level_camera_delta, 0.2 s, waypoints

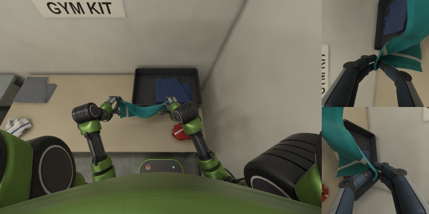R 45 669 369, -25 49 84, 0 -86 50, 0, tips 0 -7 143, 12 2 145, -12 0 145. L -239 667 368, 25 48 84, 1 87 -50, 0, tips 0 10 146, 12 -5 147, -12 -4 148. Base. Head 0 64. Camera 1028, 0 90 44, 100 0 0

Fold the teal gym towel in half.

R500500500500500500501t500527482i500479488m500478487 L500500500t500494497i500504498m500506498 B500500500
